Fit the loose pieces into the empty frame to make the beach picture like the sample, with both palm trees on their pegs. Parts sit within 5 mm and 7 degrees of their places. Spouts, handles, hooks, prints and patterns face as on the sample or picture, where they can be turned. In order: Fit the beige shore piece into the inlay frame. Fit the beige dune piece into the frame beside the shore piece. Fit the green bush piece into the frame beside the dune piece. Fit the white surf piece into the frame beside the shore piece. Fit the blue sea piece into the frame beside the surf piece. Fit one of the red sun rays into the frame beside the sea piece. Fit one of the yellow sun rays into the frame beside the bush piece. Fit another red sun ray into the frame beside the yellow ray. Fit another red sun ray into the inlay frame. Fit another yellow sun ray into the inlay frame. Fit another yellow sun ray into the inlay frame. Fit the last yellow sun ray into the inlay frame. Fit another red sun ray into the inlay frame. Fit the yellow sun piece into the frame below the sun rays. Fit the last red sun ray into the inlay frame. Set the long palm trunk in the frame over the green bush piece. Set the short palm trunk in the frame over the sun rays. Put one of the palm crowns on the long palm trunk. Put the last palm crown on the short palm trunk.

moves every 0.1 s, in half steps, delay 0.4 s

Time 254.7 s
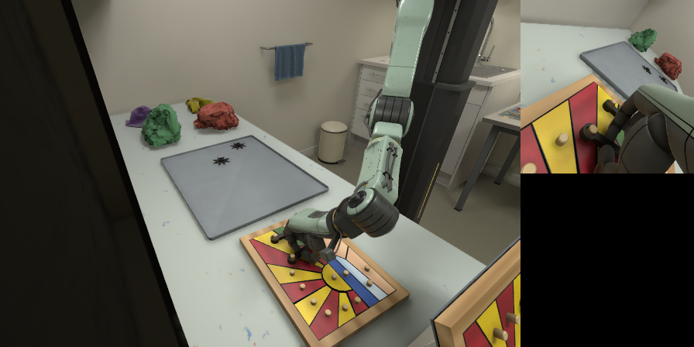C532 R524633371495600507437491577000t522542628i524568630m508554576r487552567e585561422

hold
R500498500t501506498i501493497
Rt500502499i500498499
R500498500t500499500i500501500
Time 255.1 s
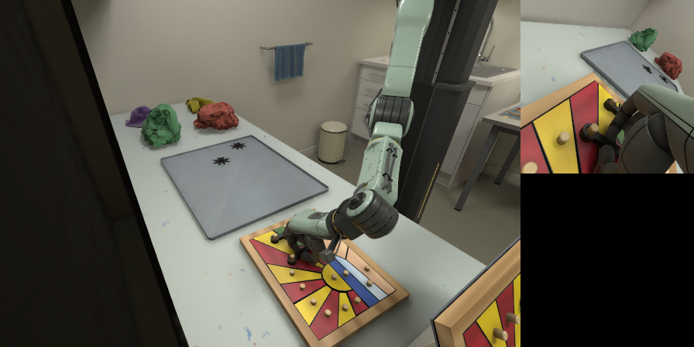C532 R524634371495600507437491577000t523542628i524568630m508554576r487552567e585561422

hold
Rt500499500i500501500
Rt500499500i500501500
R500498500
R500492500t500496499i499504499
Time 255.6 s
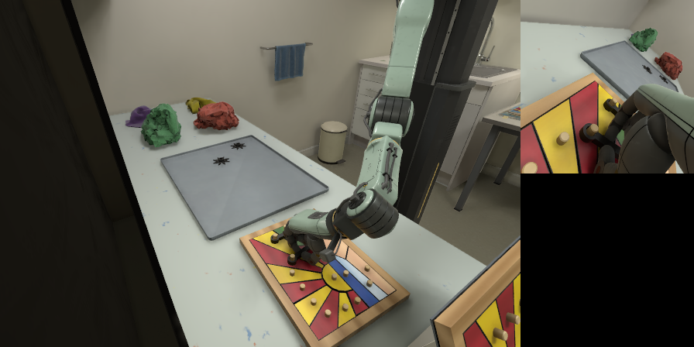C532 R524633371495600507437491577001t522541628i524569631m508554576r487552567e585561422

R500484500t500493500i499508499m500499506r500498505
R500476500t500490501i498511500m500498509r500496508
R498470504t500492502i499509501m500498509r500497508
R493474517500498500500t500496500m500500507r500499507
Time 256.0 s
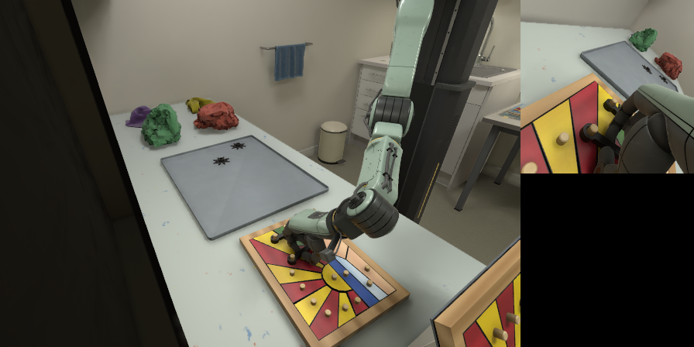C532 R524633370495600507437491577003t522540628i524570631m508554576r487552567e585561422

R483480534i500502500r500500505
R470486555498498499500m500501503
R462490573
R457494586500498500500r500500501
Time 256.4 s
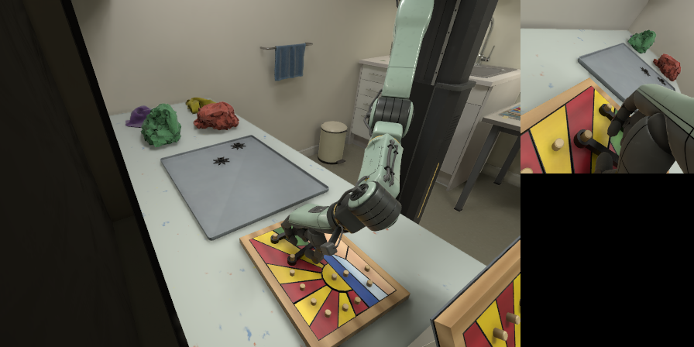C532 R524628371495600507437491577017t522530629i523581630m508552585r487548574e585562423

R452494593500498500500
R451496594500498500500
R452496593500498500500
R452498593500496500500
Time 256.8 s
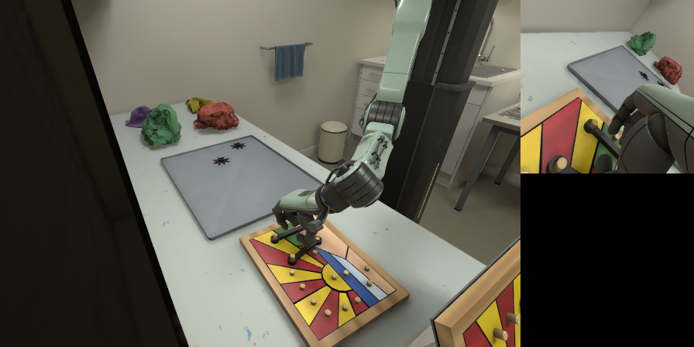C532 R518625382496600506436493576019t522529628i523583630m508553589r487548579e585568433

R452498593
R451498594499498502500
R451498594497498501500
R454498593500498500500
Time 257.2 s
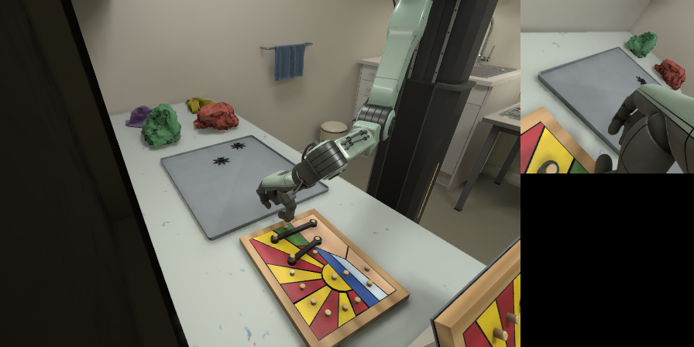C532 R507623403496600505434494575019t522529628i523583630m508553589r487548580e586575447

R452500593500496500500
R452502593
R451500594500498500500
R452500593500498500500
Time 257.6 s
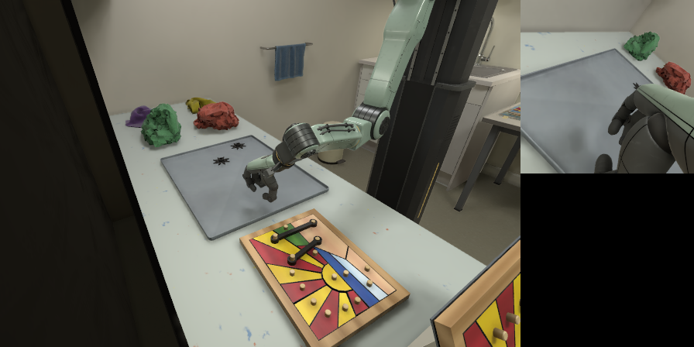C532 R496623424497600503432496574019t522529628i523583630m508553589r487548580e587578458

R452502593
R452502593501498503500
R450502592501496503500
R450504592
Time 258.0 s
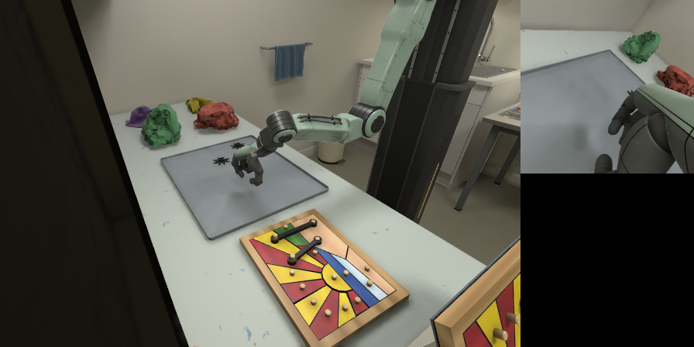C532 R485623445498600502431497572019t522529628i523583630m508553589r487548580e586579465

R450504592502498501500
R452504593
R452504593501498503500
R455506585499496502500
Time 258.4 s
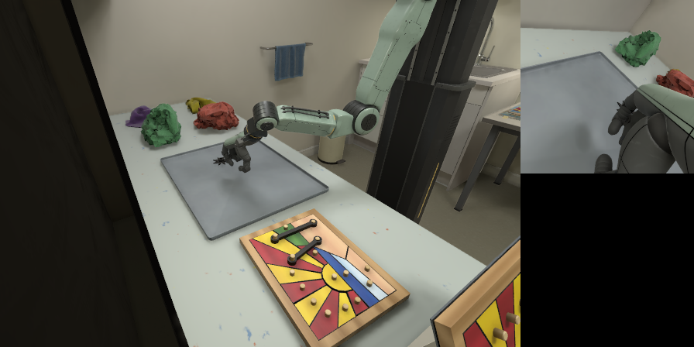C532 R475623466498600502429497570019t522529628i523583630m508553589r487548580e582579471

R459508576
R468510560
R475510544502498501500
R485510526
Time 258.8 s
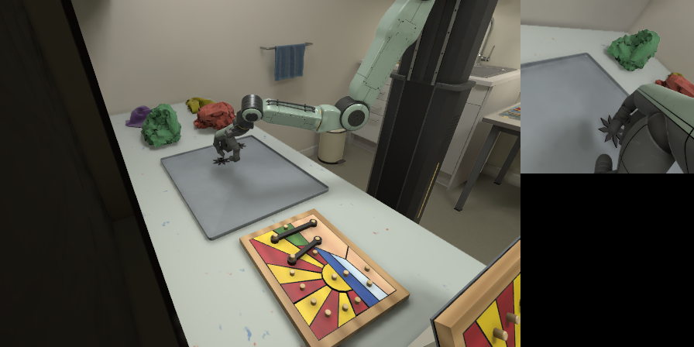C532 R464625487498600502428497569019t522529628i523583630m508553589r487548580e575577476

R490508513501500503500
R496506505
hold
R500500500
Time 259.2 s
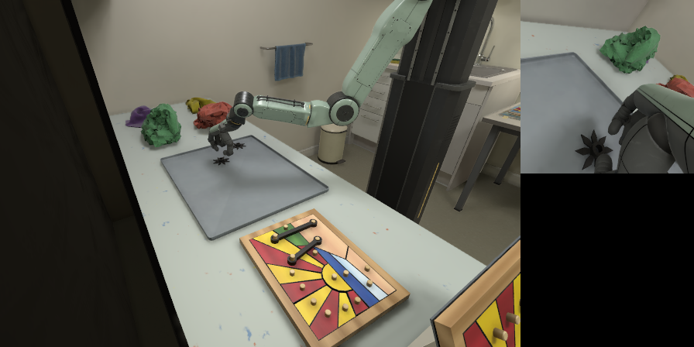C532 R457627501498600502426497568019t522529628i523583630m508553589r487548580e569574481

hold
hold
R500510500
R502522501
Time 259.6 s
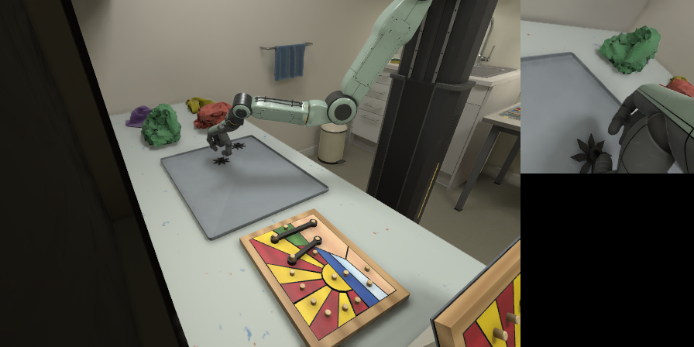C532 R455628503497600502426496568019t522529628i523583630m508553589r487548580e568574481

R502528501
R500530500
R500526500
R500520500
R500512500
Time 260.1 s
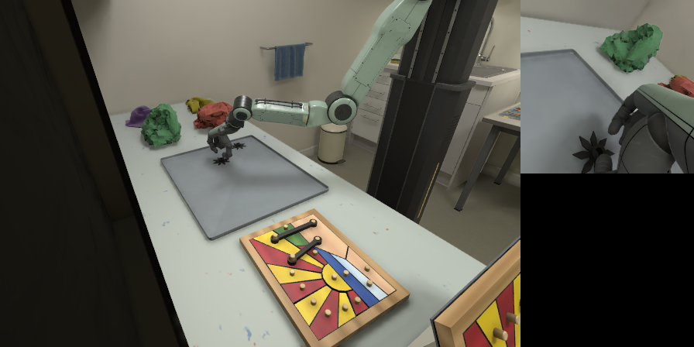C532 R455631503497600502426496568019t522529628i523583630m508553589r487548580e568574481

R500506500
R501502498
hold
hold
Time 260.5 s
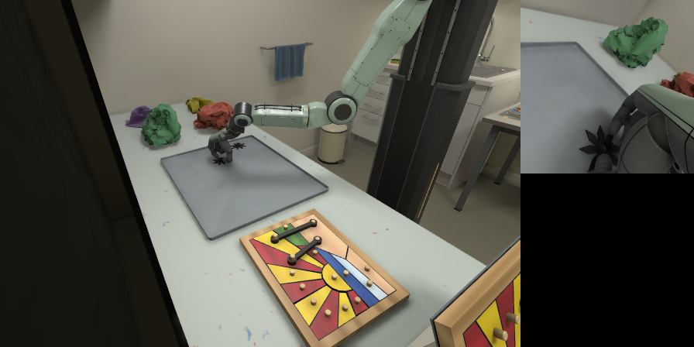C532 R455637503497600502426496568019t522529628i523583630m508553589r487548580e568574481

hold
Rt500503500i500497500
Rt500505500i500495500
hold
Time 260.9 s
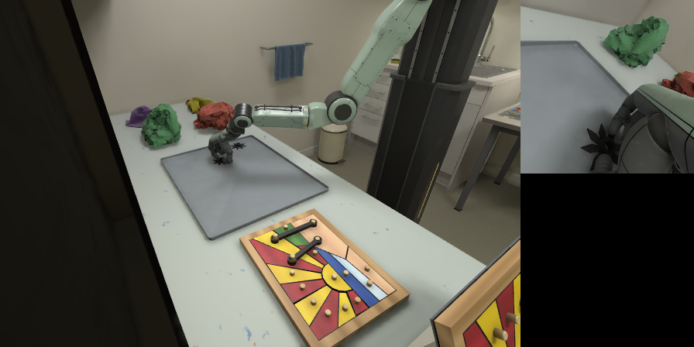C532 R455637503497600502426496568019t522529628i523583630m508553589r487548580e568574481

Ri501495500
Ri501495500
Rt500501500i501495500
Rt500502500i500495500
Rt501500500i500499500
Rt500502499i500498498m500500499r500500499
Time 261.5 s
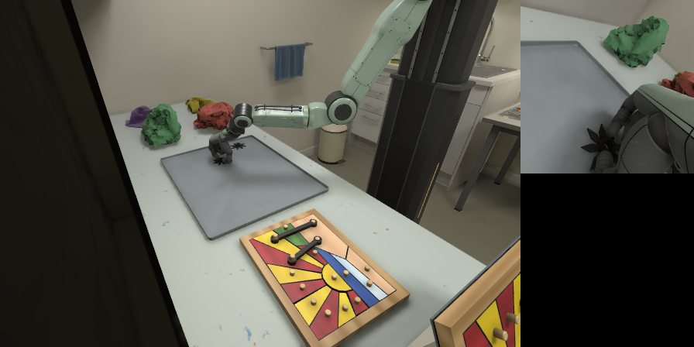C532 R455637503497600502426496568012t522534628i523578631m508553589r487548580e568574481

Rt500506498i501495497m500500496r500500497
Rt500508497i501492496r500500496
Rm500500496
R500498500t501508497i502491496m500500496r500500496
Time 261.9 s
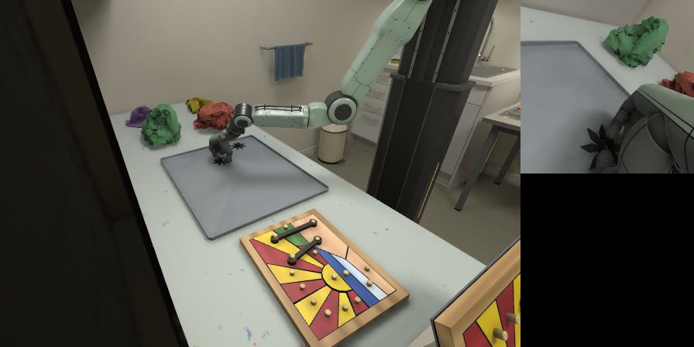C532 R455637503497600502426496568009t522535629i524573631m508553589r487548580e568574481

R500494500m500500496
R500488500m500500496r500500497
R500482500m500500496r500501497
R500476500
